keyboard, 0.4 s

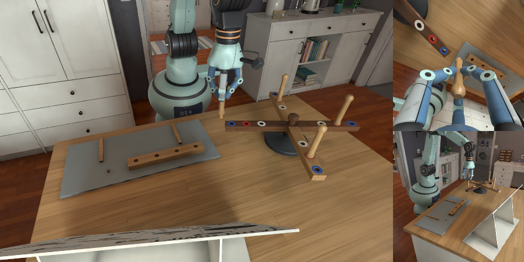R 74 307 545, 0 100 0, -94 0 -34, 9, tips 0 -12 145, 10 7 145, -12 6 146. Base. Camera 515, 0 63 78, 100 0 0

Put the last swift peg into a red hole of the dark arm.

> d74 w24 z8
